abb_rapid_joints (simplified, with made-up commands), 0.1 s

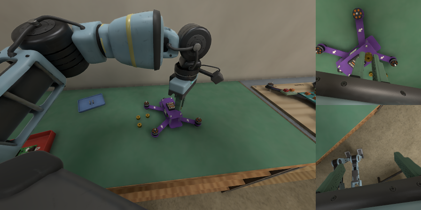R joints 26 122 30 122 128 -90 42, 366 -339 205, 0 0 -100, 0 -100 0, 110. L joints 141 18 -96 89 -72 90 145, 513 42 112, -1 0 -100, -96 27 1, 17. Torso joints 330. Base. Head 19 44. Camera 217 26 385, 68 24 -69, 33 -95 0
T_ROB_R: MoveAbsJ [26.3,121.5,29.6,122.2,127.9,-90.0,42.3], v10, fine, tool0;
T_ROB_R: g_MoveTo 110.0;
T_ROB_L: MoveAbsJ [140.5,17.6,-96.0,89.4,-71.9,89.9,145.0], v10, fine, tool0;
T_ROB_L: g_MoveTo 17.1;
Set_torso [330.1];
Set_base [0.0,0.0,0.0];
Set_head [19.0,43.6];

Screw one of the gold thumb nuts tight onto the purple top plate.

T_ROB_L: MoveAbsJ [140.7,15.5,-96.6,87.1,-71.4,89.5,152.6], v150, fine, tool0;
T_ROB_L: g_MoveTo 12.4;
Set_base [-0.1,0.0,0.0];
